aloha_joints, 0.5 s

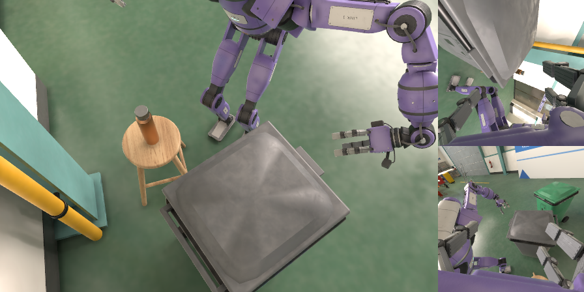R joints 93 86 -2 110 -36 80 12, 410 -112 1365, 3 88 -47, 87 -25 -42, 128. L joints 77 121 -113 82 13 82 -30, 330 535 915, 33 -79 -51, 55 -27 79, 128. Torso joints 378. Camera 982 451 1966, -39 -23 -89, -49 87 -1
[1.350, 2.104, -1.976, 1.433, 0.225, 1.439, -0.532, 1.00, 1.625, 1.507, -0.036, 1.913, -0.634, 1.395, 0.214, 1.00, 0.378]

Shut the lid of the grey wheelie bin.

done
